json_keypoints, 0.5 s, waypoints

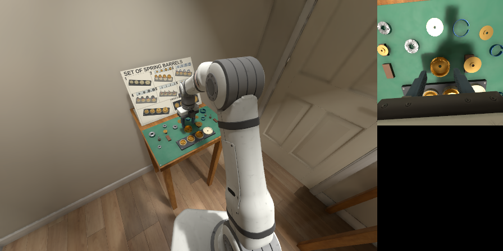R 581 195 52, 0 0 -100, 58 -81 0, 55. Base. Camera 6 155 595, 72 5 -70, 6 -100 0
{"arm": {"points": [580.2, 194.9, 172.1, 558.8, 225.2, 52.0, 602.3, 164.7, 52.2]}, "base": [0.0, 0.0, 0.000]}

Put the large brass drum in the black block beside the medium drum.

{"arm": {"points": [580.8, 195.1, 142.6, 559.7, 225.0, 22.6, 602.7, 165.3, 22.7]}, "base": [-0.5, 0.0, 0.000]}
